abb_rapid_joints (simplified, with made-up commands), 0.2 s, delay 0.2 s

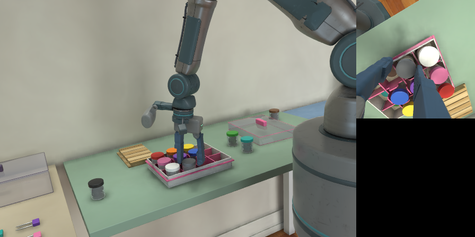R joints -29 42 119 5 13 75, 461 248 63, 10 8 -99, 76 63 12, 53. Torso joints 207. Base. Camera -383 721 482, 84 -47 -28, -51 -85 -10
MoveAbsJ [-29.4,41.7,118.5,5.0,12.7,74.8], v10, fine, tool0;
g_MoveTo 52.8;
Set_torso [206.9];
Set_base [0.0,0.0,0.0];

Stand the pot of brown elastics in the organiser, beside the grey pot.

MoveAbsJ [-25.2,37.8,119.6,6.1,15.6,69.7], v200, fine, tool0;
Set_base [0.1,0.0,0.0];
